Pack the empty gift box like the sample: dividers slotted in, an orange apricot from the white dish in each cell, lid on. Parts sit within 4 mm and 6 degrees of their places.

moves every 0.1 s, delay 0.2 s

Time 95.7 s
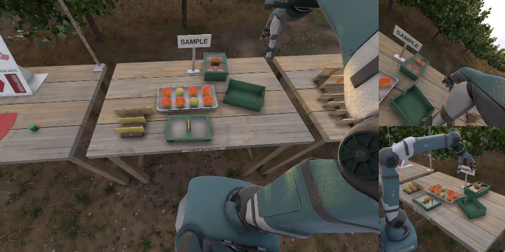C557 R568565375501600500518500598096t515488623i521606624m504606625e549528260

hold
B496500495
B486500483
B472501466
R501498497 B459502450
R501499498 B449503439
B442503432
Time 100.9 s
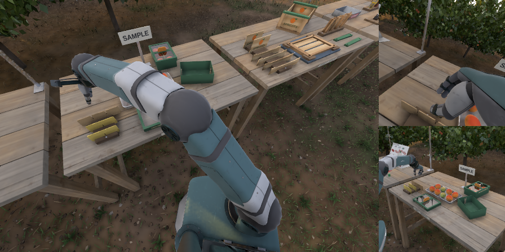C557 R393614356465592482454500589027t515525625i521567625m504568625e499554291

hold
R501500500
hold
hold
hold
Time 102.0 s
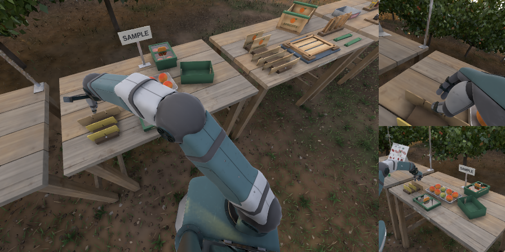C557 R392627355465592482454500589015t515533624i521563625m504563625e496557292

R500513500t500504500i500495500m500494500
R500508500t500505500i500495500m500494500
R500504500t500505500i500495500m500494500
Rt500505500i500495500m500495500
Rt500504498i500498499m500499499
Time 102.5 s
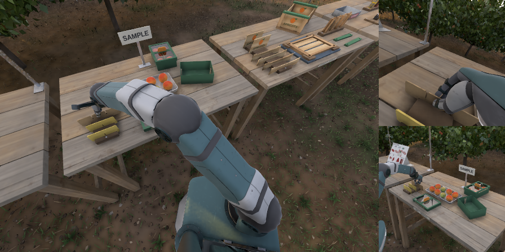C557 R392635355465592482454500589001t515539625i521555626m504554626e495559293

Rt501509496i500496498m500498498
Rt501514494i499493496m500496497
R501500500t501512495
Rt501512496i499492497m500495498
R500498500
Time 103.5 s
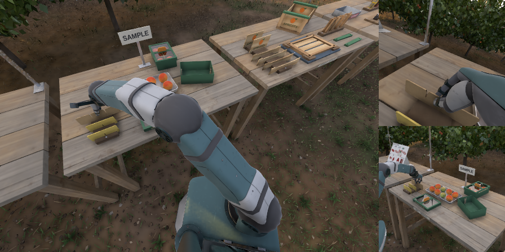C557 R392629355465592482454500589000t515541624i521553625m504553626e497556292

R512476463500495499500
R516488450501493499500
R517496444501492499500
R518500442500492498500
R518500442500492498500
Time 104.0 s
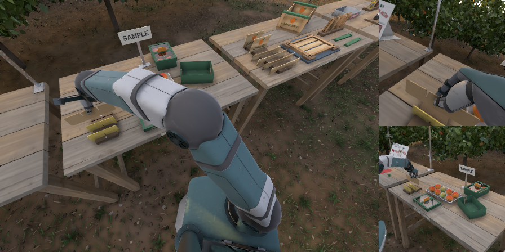C557 R397616339467593480447499585000t515541624i521553625m504553625e506544281

R517500444500491498500
R516500448500492499500
R512500459500493499500
R508499472500495499500
R503500486
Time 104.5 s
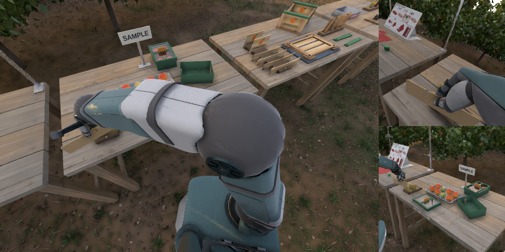C557 R407616312472593477436500577000t515541624i521553625m504553625e518535269

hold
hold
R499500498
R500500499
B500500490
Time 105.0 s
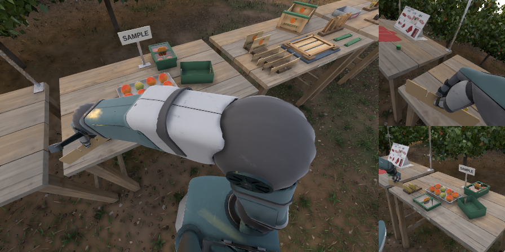C557 R408616306474593476433500574000t515541624i521553625m504553625e519534268

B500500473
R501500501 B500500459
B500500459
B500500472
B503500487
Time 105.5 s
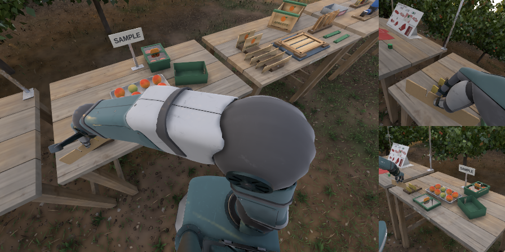C557 R408616306474593476433500574000t515541624i521553625m504553625e519534268

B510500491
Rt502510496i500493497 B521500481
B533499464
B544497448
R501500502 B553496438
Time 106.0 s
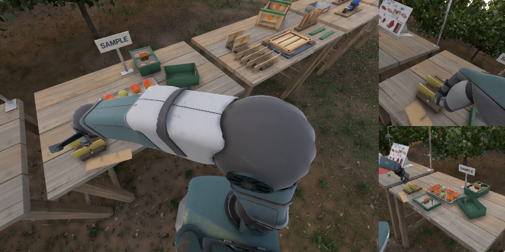C557 R408616307474594476433500574000t515544623i521552625m504550624e520534271

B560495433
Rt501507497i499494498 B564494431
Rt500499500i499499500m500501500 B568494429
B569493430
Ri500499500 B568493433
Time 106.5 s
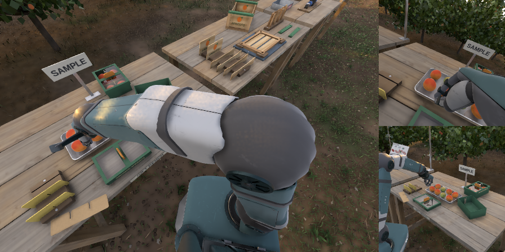C557 R408616307474594476433500575000t515544623i522552625m504550624e521534272

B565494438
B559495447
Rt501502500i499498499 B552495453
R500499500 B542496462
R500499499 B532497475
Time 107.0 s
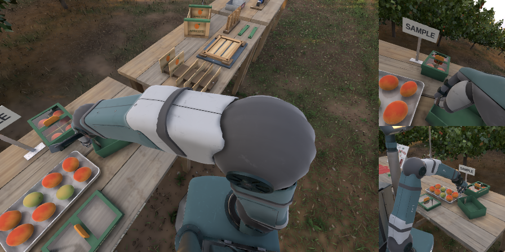C557 R408616306474593476433501574000t515542623i521553625m504551624e520534271

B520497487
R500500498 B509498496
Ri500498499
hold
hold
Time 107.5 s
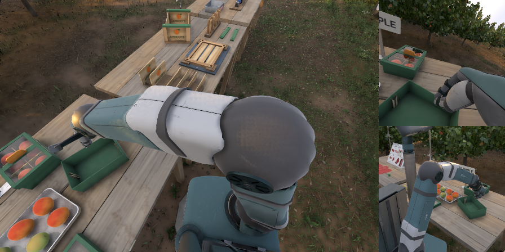C557 R408616306474593476433501574000t515542624i521553625m504551624e519534268

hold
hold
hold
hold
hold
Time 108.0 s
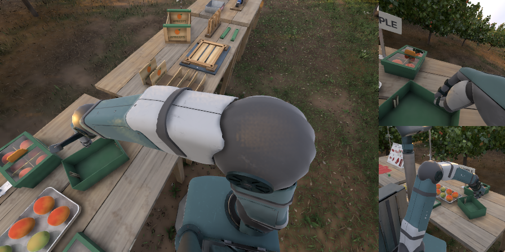C557 R408616306474593476433500574000t515542624i521553625m504551624e519534268

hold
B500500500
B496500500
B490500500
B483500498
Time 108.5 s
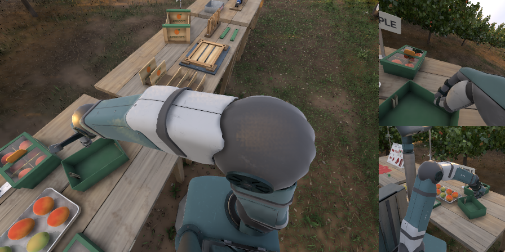C557 R408616306474593476433500574000t515542624i521553625m504551624e519534268

B476500494
B469501492
B463501490
B457501491
B451501492
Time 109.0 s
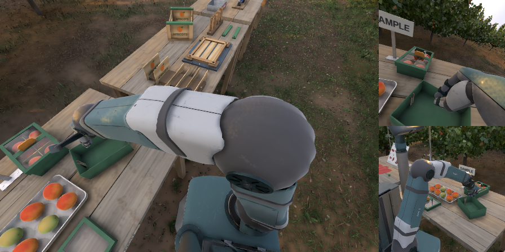C557 R408616306474593476433500574000t515542624i521553625m504551624e519534268

B445502492
B441502492
B437502494
B433502496
B429502496
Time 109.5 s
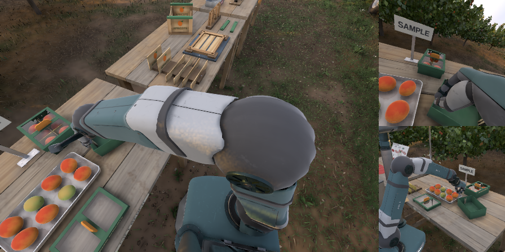C557 R408616306474593476433500574000t515542624i521553625m504551624e519534268

B427502498
B426502499
B425501500
B424501501
B425501500
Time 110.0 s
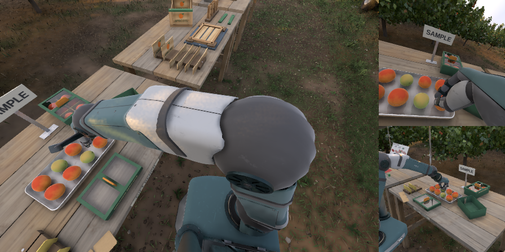C557 R408616306474593476433500574000t515542624i521553625m504551624e519534268

B426501499
B427501500
B429501500
B433501500
B437501500
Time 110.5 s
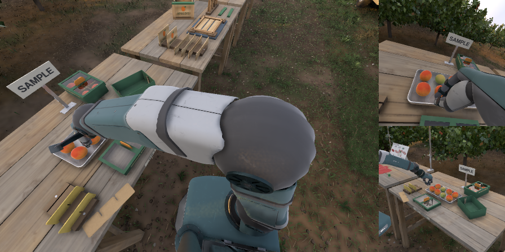C557 R408616306474594476433500574000t515542624i521553625m504551624e519534268

B441500501
B445500501
B450500500
B456501498
B462500499
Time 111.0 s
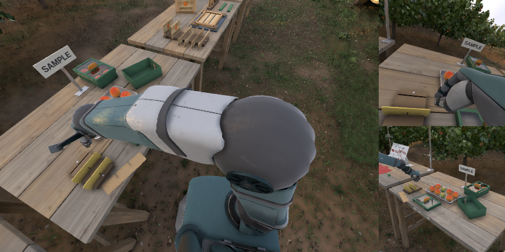C557 R408616306474594476433500574000t515542624i521553625m504551624e519534268

B469500500
B476500501
B483500499
B490500500
hold
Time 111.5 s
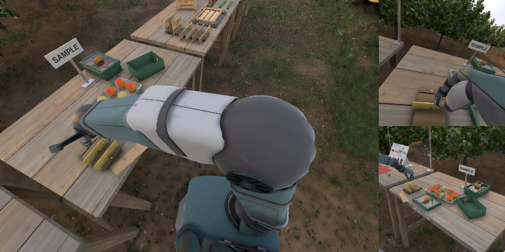C557 R408616306474594476433500574000t515542624i521553625m504551624e519534268

hold
hold
hold
hold
hold
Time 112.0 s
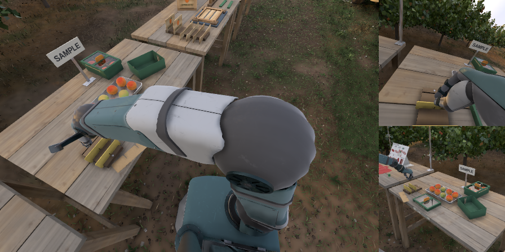C557 R408616306474593476433500574000t515542624i521553625m504551624e519534268

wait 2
Ri500499500
Rt500494502i500509503m501496496
Rt501481503i500523504m502488481
Rt499462503i497537502m502488463
Rt500459500i496537498m502496461
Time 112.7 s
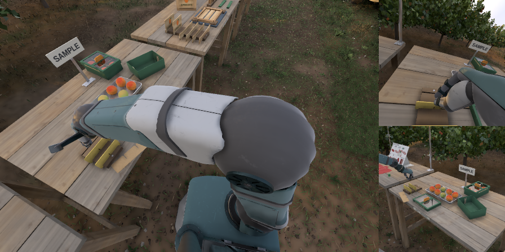C557 R408616306474593476433500574000t515539625i521558627m504549622e519534268

Rt500467497i495526496m500504472
Rt501479495i497516495
Rt500489497m500503495
Rm500501498
R502500500t500506501i500497500
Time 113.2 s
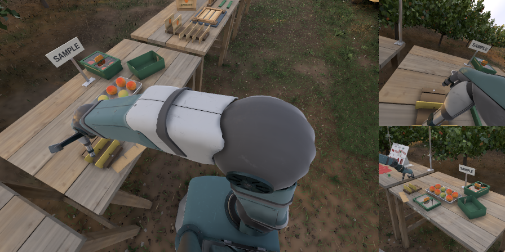C557 R408616306474593476433500574066t516491624i516601625m506543576e519534268

R512502502502499498500t500515500i499489500
R526504504504497497500t500515499
R543507507506495495500t500511494i500494498
R556511509508493492500i500495492
R557520509508493492500t500504494
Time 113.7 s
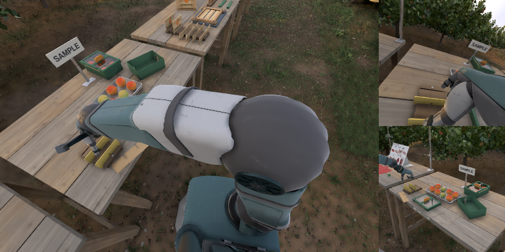C557 R415617307477595479431500572048t515504623i515590626m506544574e525532266

R550529508507495493500t500502500i500498498
R532532506504497495500t500506499i501495499m500500498
R515528503t499500499i500499498m501500500
R504518502t498499498m500500501
Rt500497498m500500501
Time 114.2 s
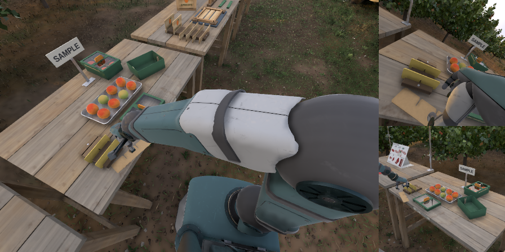C557 R439630311489599488425500566037t516511618i516583620m506544573e532530265

hold
hold
R499512498
R498523496
R497527496
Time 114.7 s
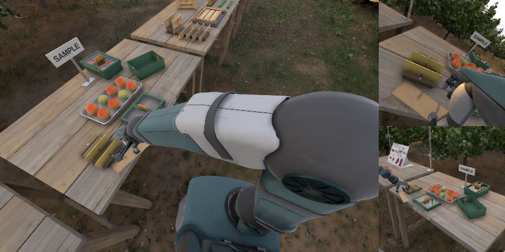C557 R439633311489599488425500566040t515509616i515584618m506544574e530531266

R497524496500500501500
R499520497
R500515499500500500500
R500508500
hold
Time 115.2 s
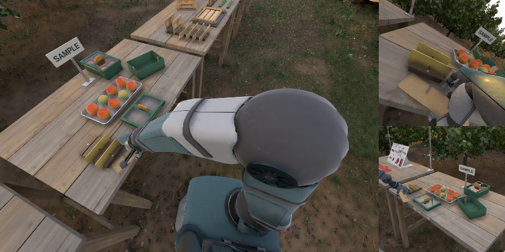C557 R438646309489599488425500566040t515509616i515584618m506544574e523533270

Ri500501500
hold
Rt500503497i500498496
R500504499t500503500i500498500
R500505500t500506500i500494500m500500497
R500504499t501508499i501492500
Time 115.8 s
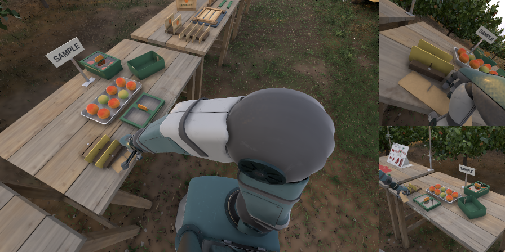C557 R438647310489599488425500566038t515510614i515583615m506544574e523533270

Ri501493499m500500497
Rt500504498m500500497
R501504499t500500499i500499500m500500497
Rt500500499m500500497
Rm500500497
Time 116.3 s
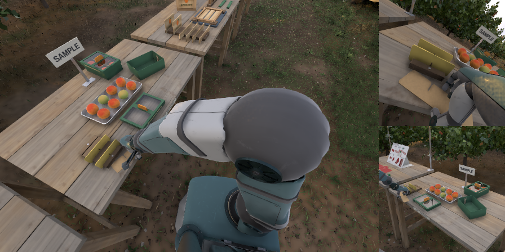C557 R438648310488599488425499566030t515515613i516577613m506544569e522534270

Rt500501499i500500499
Rt500501499m500500498
hold
R500504499
R500506499t500502499i499499500m500500501
Ri499499500
Rt501503499i500498500
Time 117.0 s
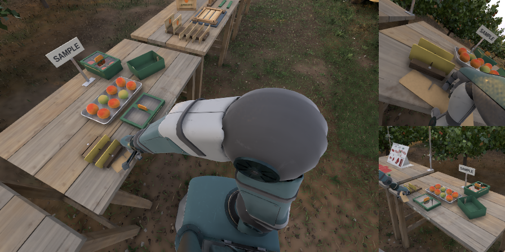C557 R438648310488599488425499566031t515515612i516578612m506544566e522534270

Rt501504498m500500499
Rt500505498i500496499m500501498
Rt500506498
Rm500501498
Rm500500498
Ri500498500
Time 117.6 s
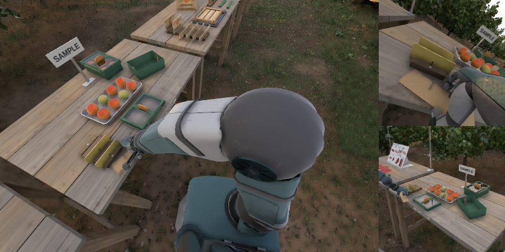C557 R438649310488599488425499566030t515515610i516576609m506545564e521534271

hold
hold
Rt502508496i501495497
hold
hold
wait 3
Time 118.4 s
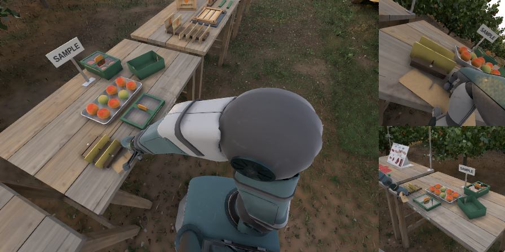C557 R438649309489599488425500566029t515516608i516575607m506545563e521534271

R499498501
R499496501
R499494501
R500494500
R500493500
R500493500
R500492500
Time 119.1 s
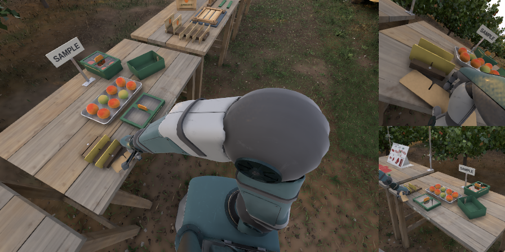C557 R438647309489599487425500566028t516517607i516576607m506545563e523533270

R500491500
R500493500
hold
Rt499506499
hold
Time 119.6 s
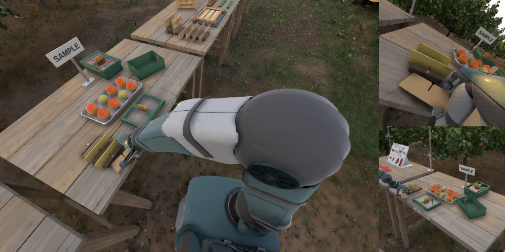C557 R438643309489599488425500566028t516517607i516576608m506545563e525532269

hold
R500501501501498499500
R499502503503496498500
R499502503503495498500
R499502503503495498500
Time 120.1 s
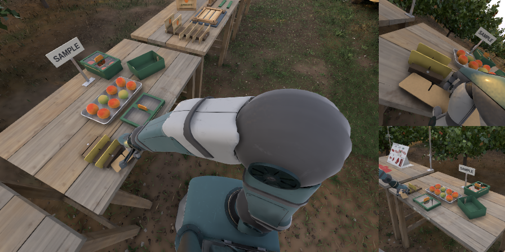C557 R438644310490599488423500564028t516517607i516576608m506545563e524533269

R499502502503495498500
R499502503503495498500
R499502503503495498500
R499502503503495498500
R499502503503495498500
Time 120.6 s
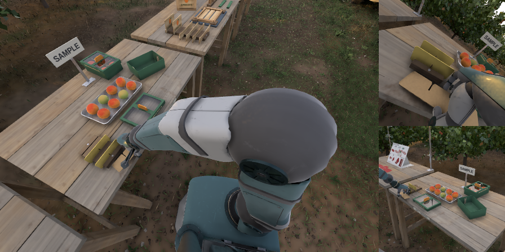C557 R438645311495600494418500557028t515517607i516576608m506545563e523533270

R499502503503495498500
R499503502503495498500
R499505502503496498500
R500507501
R500508501
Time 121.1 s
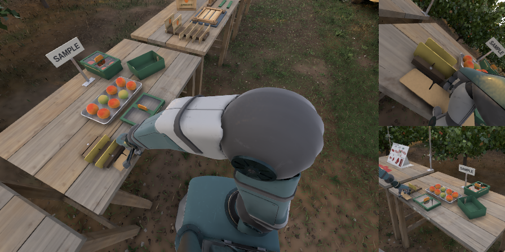C557 R437646313499600499413500550028t515517608i516576607m506545563e521534271

R500506500
hold
hold
R500502500t500504499i500496499
R500502500500499500500t500501500i500499500
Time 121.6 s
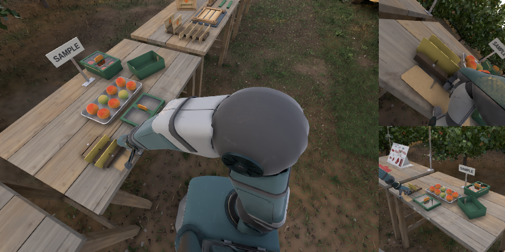C557 R437649313500600500413500549028t515517607i516576608m506545563e519535272

R500502500t500499500i500501500
R500502500500500500500t500497501i500503501
hold
hold
hold
Rt501503499i500495500m500499511
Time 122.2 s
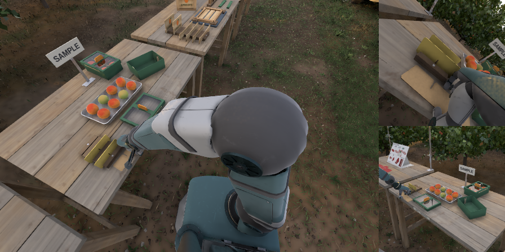C557 R437649313500600500413500549030t515516607i516578608m506545563e519535272

R501503500i500496500
Ri500495500
R501503500i500499500
Rt501504499i501496499m500500499
Rt501507498i501494498m500500497
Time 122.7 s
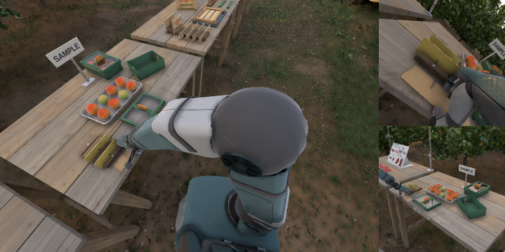C557 R437649313500600500413500548028t516517607i516577607m506544574e519535272

Rt501507499
Rm500500497
Rm500500497
R500503500i501493499m500500497
R500502500
R500500500m500500497
R500498500
